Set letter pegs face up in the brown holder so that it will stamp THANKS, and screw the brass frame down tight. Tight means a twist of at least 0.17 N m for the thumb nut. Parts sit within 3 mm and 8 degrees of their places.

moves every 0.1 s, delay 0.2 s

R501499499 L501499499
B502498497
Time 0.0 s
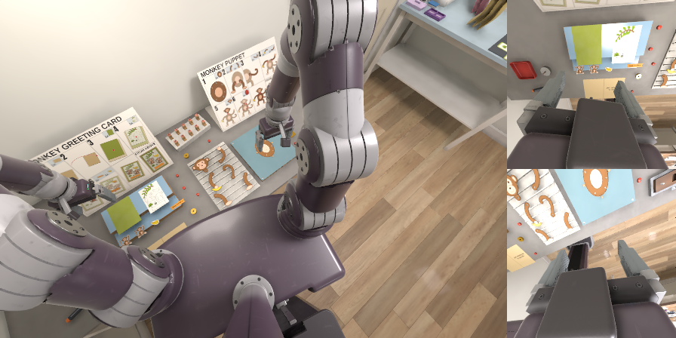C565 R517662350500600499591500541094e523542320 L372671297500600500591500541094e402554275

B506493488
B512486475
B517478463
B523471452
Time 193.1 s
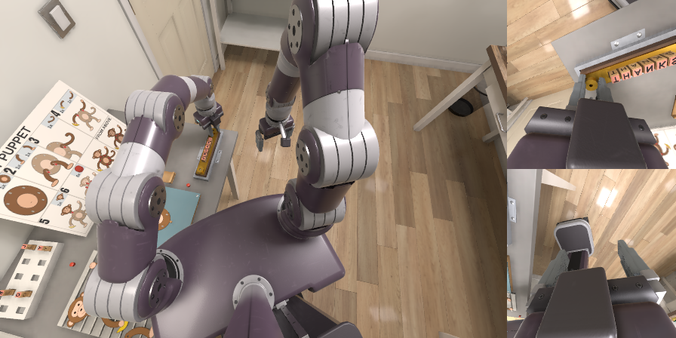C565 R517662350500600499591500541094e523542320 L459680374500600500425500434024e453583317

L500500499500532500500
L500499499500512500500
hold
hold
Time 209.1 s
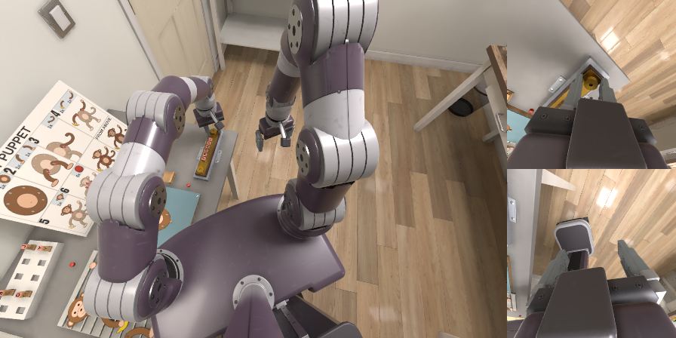C565 R517662350500600499591500541094e523542320 L459680374500600500588500548033e453584317

L499499499500445500500
L500499499500445500500
L500499499500445500500
L500499499500445501500
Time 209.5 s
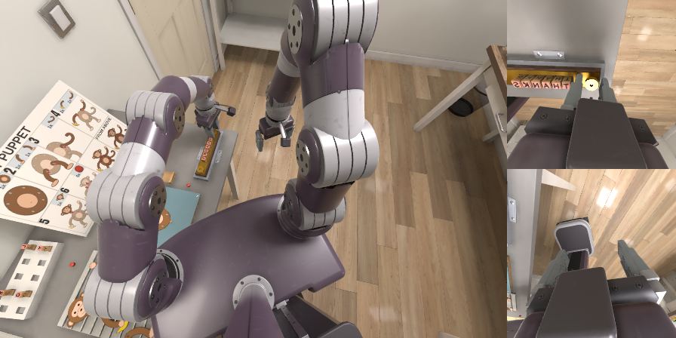C565 R517662350500600499591500541094e523542320 L458680374500600500534500594033e453584317

L500499498500445501500
L500499498501445500500
L499499499501445500500
L499499499500448500500
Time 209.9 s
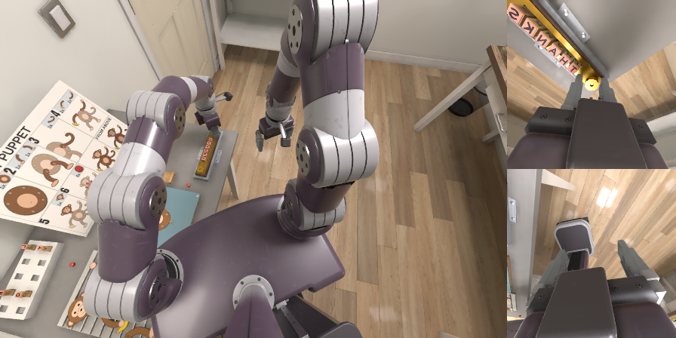C565 R517662350500600499591500541094e523542320 L459680374500600499445501584033e453584317

L499499499500467500500
hold
hold
L500499499500500500492
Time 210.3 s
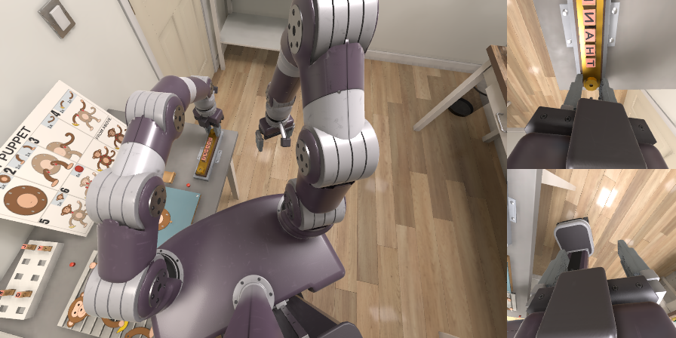C565 R517662350500600499591500541094e523542320 L458680374500600500408500538033e453583317

hold
L500499498500500500492
hold
L500499498500504500500
